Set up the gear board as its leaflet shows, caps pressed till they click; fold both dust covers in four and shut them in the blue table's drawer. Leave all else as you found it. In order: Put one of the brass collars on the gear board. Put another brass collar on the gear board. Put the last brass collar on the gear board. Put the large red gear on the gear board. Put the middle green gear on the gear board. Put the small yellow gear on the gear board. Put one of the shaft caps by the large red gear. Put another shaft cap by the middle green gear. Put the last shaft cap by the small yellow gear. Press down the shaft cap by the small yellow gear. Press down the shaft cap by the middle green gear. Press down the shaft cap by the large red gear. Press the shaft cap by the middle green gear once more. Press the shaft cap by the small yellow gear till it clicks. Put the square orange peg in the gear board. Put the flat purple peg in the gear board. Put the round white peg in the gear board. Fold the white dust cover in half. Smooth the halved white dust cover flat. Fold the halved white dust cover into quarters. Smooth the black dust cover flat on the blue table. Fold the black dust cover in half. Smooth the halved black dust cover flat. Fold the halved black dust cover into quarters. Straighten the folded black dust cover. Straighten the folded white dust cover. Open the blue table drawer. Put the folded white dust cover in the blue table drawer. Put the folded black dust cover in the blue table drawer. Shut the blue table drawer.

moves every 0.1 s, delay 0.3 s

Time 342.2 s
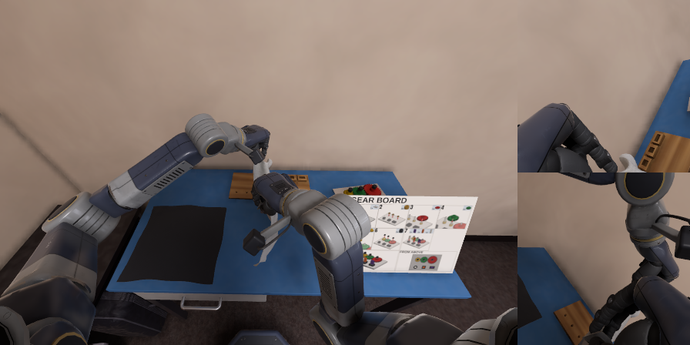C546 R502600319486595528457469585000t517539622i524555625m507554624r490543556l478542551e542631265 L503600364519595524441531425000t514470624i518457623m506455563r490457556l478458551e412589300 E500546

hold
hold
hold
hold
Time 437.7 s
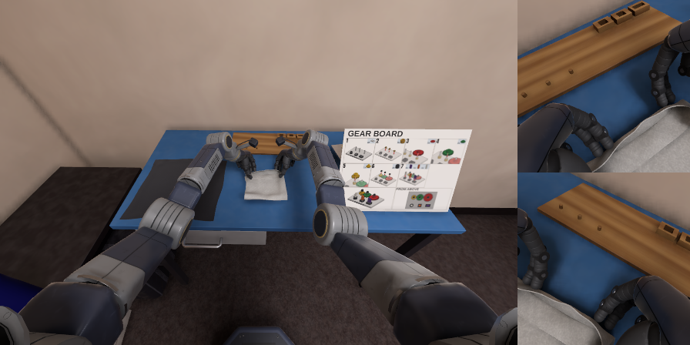C546 R521651396469593480487517598035t515522624i524571625m506572625r490540566l479539560e544602302 L491651394531593479485483403034t515478624i524428625m506429625r490459566l478460559e448601303 E500546

R501500496509500500500 L499500496509500500500
R502500497509500500500 L499500497509500499500e491514489
R501501497509500500500 L498500497509500499500
R501501497509500500500 L499501497509500500500
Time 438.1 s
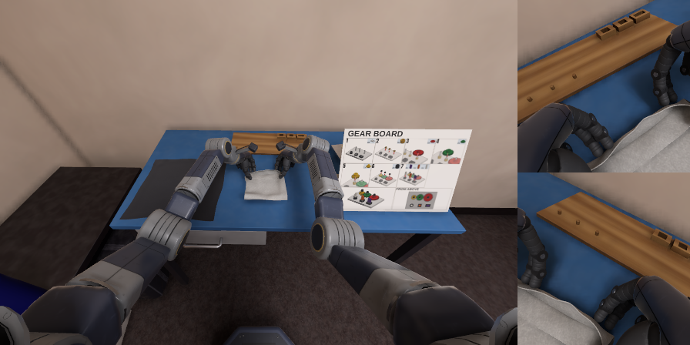C546 R522651395469594490487506599035t515522624i524571625m506572625r490540566l479539560e543610296 L491652394531594489485494401034t515478624i524428625m506429625r490459566l478460559e446608298 E500546

R501501497508500500500 L499501497509500500500
R501501500506500500500 L500500500506500500500
R501501503504500500500 L500500503504500500500
R500500505 L500500506
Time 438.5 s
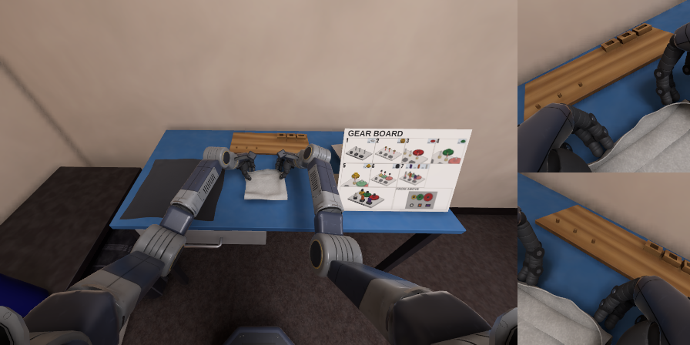C546 R522652395469595504487491599035t515522624i524571625m506572625r490540566l479539560e542616290 L490652394531595504485509402034t515478624i524428625m506429625r490459566l478460559e442614293 E500546

R500499507501500500500 L500500507
R499498508 L501498508
R498497507 L501497507
R498496506 L502496506
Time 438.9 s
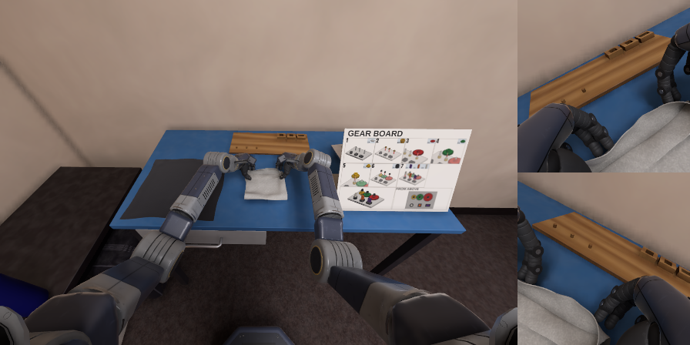C546 R522652397469595508487488598035t515522624i524571625m506572625r490540566l479539560e543615291 L490652396531595507485512402034t515478624i524428625m506429625r490459566l478460559e443613294 E500546

R498496506 L502496506
R497496506 L502496507
R497497506 L502497507
R498498507 L503498507
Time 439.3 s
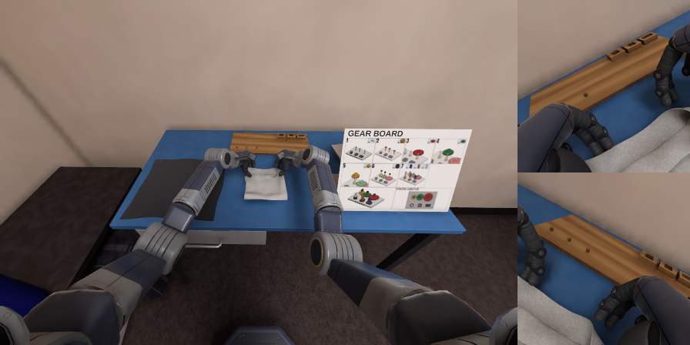C546 R522651401469595508487488598035t515522624i524571625m506572625r490540566l479539560e543612294 L491652399531595507485512402034t515478624i524428625m506429625r490459566l478460559e445610297 E500546

R498499507 L502498507
R498498507 L502498507
R499498507 L502499506
R499498507 L501498507
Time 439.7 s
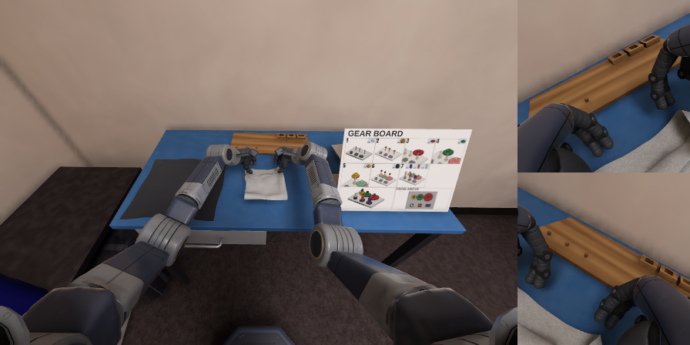C546 R521651405469595508487488598035t515522624i524571625m506572625r490540566l479539560e543608298 L492651403531595507485512402034t515478624i524428625m506429625r490459566l478460559e447606300 E500546

R499499507 L500498507
R500499507 L501498507
R500498506 L501498506
R500498504 L500498503
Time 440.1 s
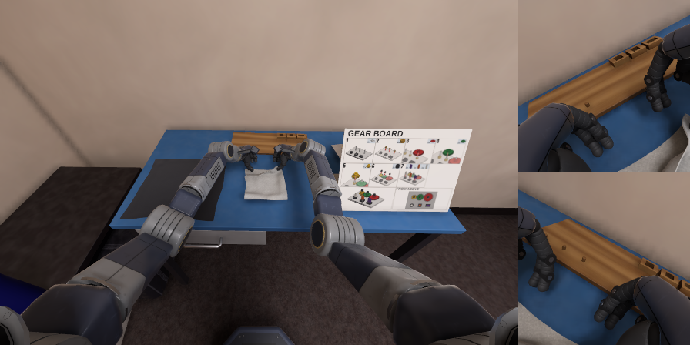C546 R520650408469595508487488598035t515522624i524571625m506572625r490540566l479539560e543603301 L493651407531595507485512402034t515478624i524428625m506429625r490459566l478460559e449601303 E500546

R500498501 L500499501
R500498499
hold
hold
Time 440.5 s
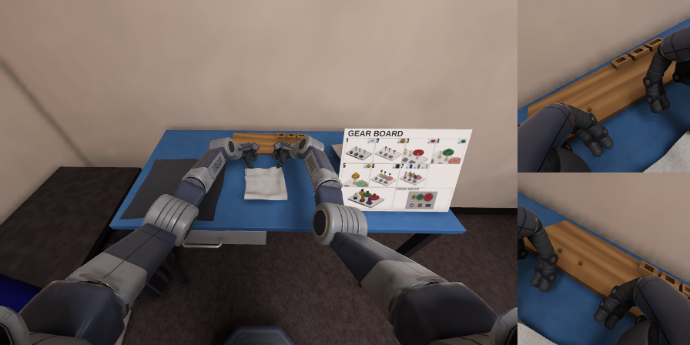C546 R520650411469595508487488598035t515522624i524571625m506572625r490540566l479539560e544599304 L493651410531595507485512402034t515478624i524428625m506429625r490459566l478460559e452596306 E500546

hold
hold
L499498497
R500499497
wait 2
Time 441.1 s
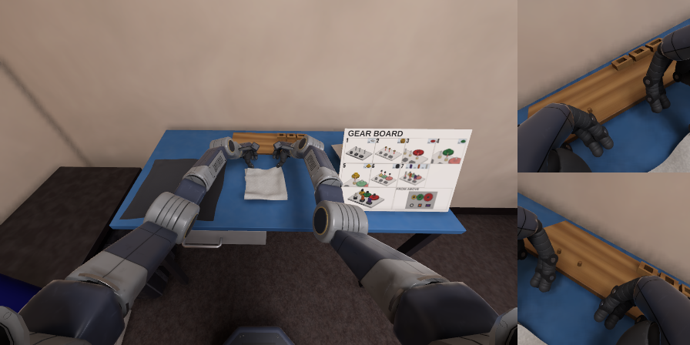C546 R520650412469595508487488598035t515522624i524571625m506572625r490540566l479539560e544599304 L493651410531595507485512402034t515478624i524428625m506429625r490459566l478460559e452596306 E500546

hold
R500493497t500491500i500509500m500509500 L499492495t500509500i500491500m500491500
R500487495i500510500m500510500 L498485493t500510500i500490500m500490500
R500478490 L494477488i500493500
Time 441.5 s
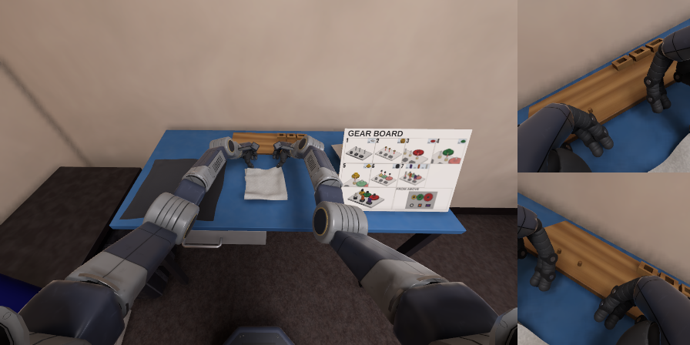C546 R520650411469595508487488598035t515522624i524571625m506572625r490540566l479539560e544599304 L493650410531595507485512402034t515478624i524428625m506429625r490459566l478460559e452597306 E500546

R501472484 L489472481
R502477474499499498500 L484477471499499502500
R502485464499498496500 L481486463498498505500
R501491459498498494500 L479492460498498506500
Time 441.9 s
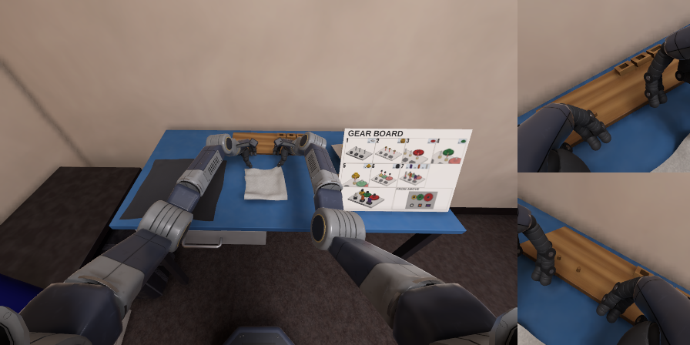C546 R520642408469595508488487598053t515513624i524581625m506581625r490540566l479539560e542604300 L490642406531595508485513402053t515487624i524419625m506419625r490459566l478460559e445603301 E500546

R501494459498497493500 L479494460498498507500e482519478
R501496459498497493500 L479496460497498507500
R501497459498497493500 L479498461497498507500
R502498459497496493500 L479499461498498507500
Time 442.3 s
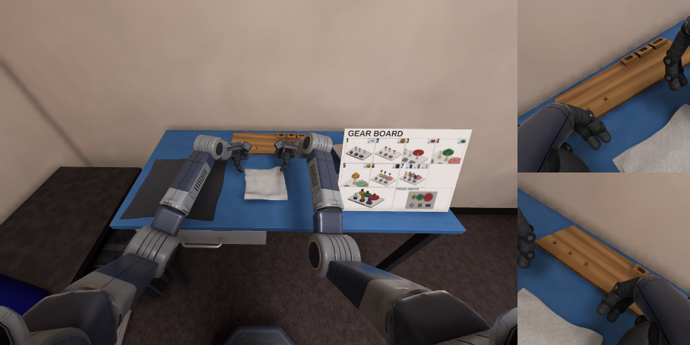C546 R521637392477597506484490598053t515513624i524581625m506582625r490540566l479539560e541616290 L481637390523597507488510401054t515488624i524419625m506419625r490459566l478460559e437615291 E500546

R501499459498496493500 L479499460498498507500
R502501459498497494500 L479501460497498506500
R502502459498497495500 L478502460497498505500
R502504459498496495500 L478504461498498505500
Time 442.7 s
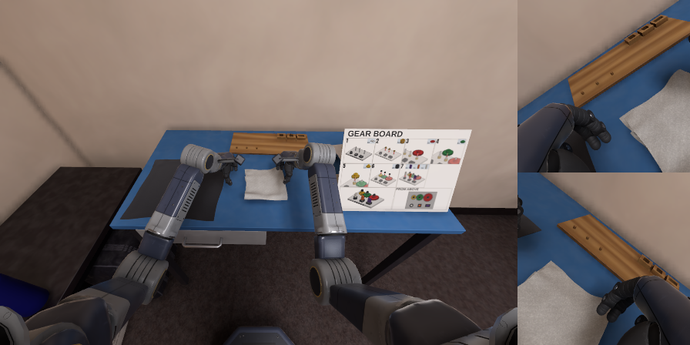C546 R522636374487599503478494597053t515513624i524581625m506582625r490540566l479539560e542624279 L471637373513599505491506401054t515488624i524419625m506419625r490459566l478460559e433623280 E500546

R502506459498496495500 L479505461498498505500
R502507460499497496500 L479507461497499504500
R502508460499497497500 L479508461497499504500
R502509462499497497500 L479509462498498504500
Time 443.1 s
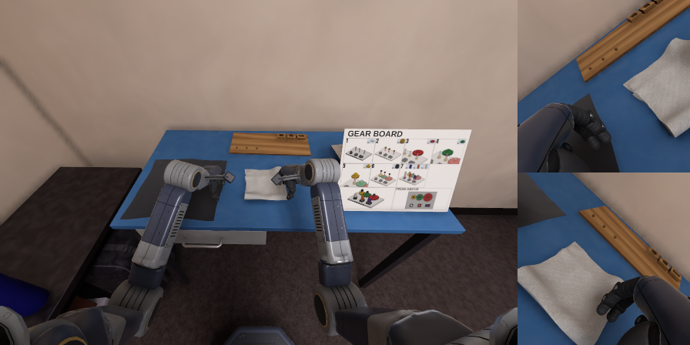C546 R524638356494600501473497596053t515513624i524581625m506582625r490540566l479539560e545631268 L462638356506600503494503400054t515488624i524419625m506419625r490459566l478460559e433630267 E500546

R502508466499497497500 L481509465499498503500
R502507475499498498500 L486507474499499502500
R501505485 L491505484
R501502494 L496503493499500501500
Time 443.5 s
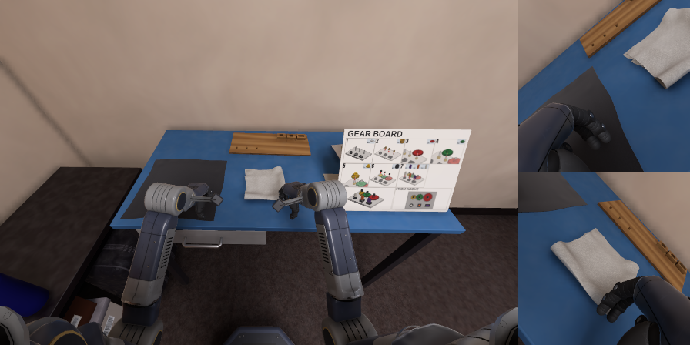C546 R525642340499600500469499595053t515513624i524581625m506582625r490540566l479539560e548635254 L453642340502600501497501400054t515488624i524419625m506419625r490459566l478460559e438635251 E500546

hold
hold
hold
hold
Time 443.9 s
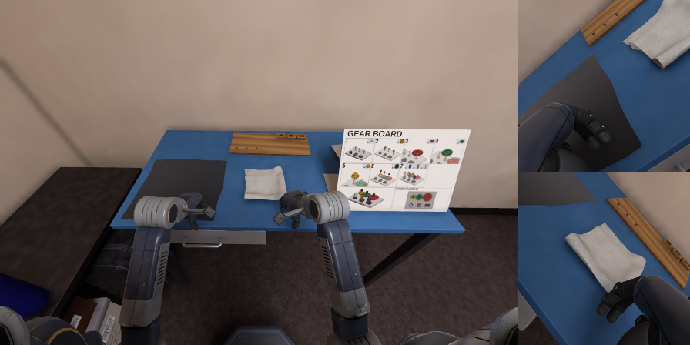C546 R525643337500600500469500595053t515513624i524581625m506582625r490540566l479539560e549635251 L450643336500600500498500400054t515488624i524419625m506419625r490459566l478460559e440636246 E500546

hold
R500500499 L500500500
R500501500
L501500500
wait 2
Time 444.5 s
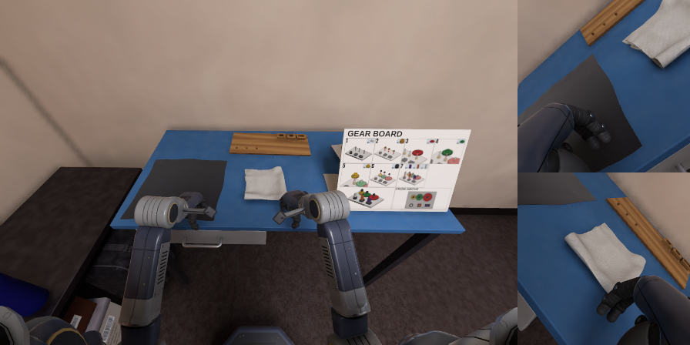C546 R525643337500600500469500595053t515513624i524581625m506582625r490540566l479539560e549635251 L450643336500600500497500400054t515488624i524419625m506419625r490459566l478460559e440636247 E500546

hold
B500503500
B501511500
R499499499500500499500 B502522499
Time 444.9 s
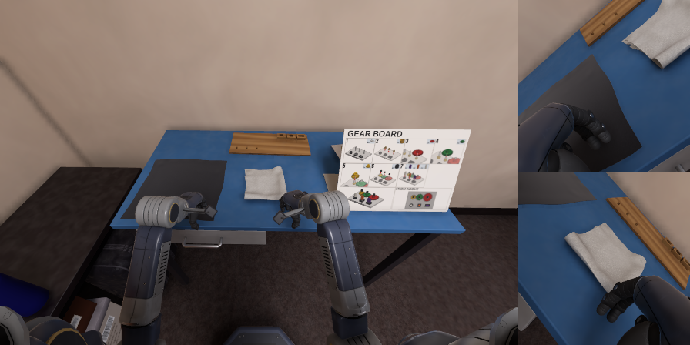C546 R525643337500600500469500595053t515513624i524581625m506582625r490540566l479539560e549635251 L450643336500600500497500400054t515488624i524419625m506419625r490459566l478460559e440636247 E500546

B502533499
B503543499
B504551498
B505557498
